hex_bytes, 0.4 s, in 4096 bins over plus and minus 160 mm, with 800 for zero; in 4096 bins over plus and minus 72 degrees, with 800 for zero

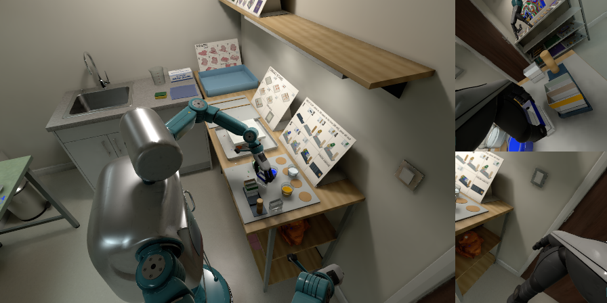R 244 805 285, -8 96 26, 96 0 29, 71, tips 15 -12 123, 16 105 124, 6 43 74. L 117 862 770, 0 100 0, -60 0 80, 50, tips 15 -15 124, 21 -79 125, 4 -80 125. Base. Camera 1832, -4 66 75, 100 6 0

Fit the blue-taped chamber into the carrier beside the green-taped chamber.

8008008008008008004378008008008008008008008008008247ED4C68007FE7B9A2D800800800800800800800800800800800800
